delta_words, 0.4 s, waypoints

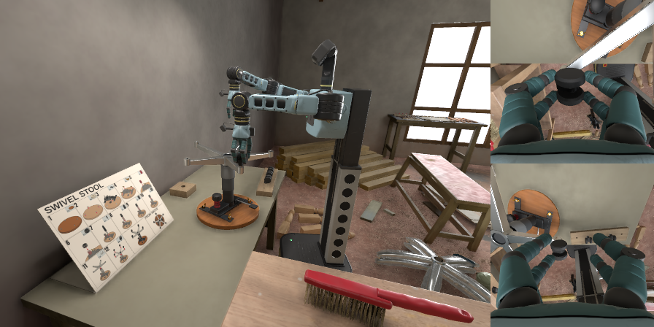R -55 201 1363, 0 100 0, 29 0 96, 58, tips 19 -37 131, 19 37 131, -19 37 131, -19 -36 131. L -7 302 923, 1 100 0, 30 -1 95, 36, tips 19 23 129, 19 -29 131, -19 -29 131, -19 23 130. Base. Camera 670, 1 34 94, 100 -2 0

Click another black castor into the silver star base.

R right 1 up 1 tipaway 0 close 1t500500500i500500500m500501500r500500500 L up 16 away 4 tipaway 0 close 15t500472487i500549471m500549473r500457474
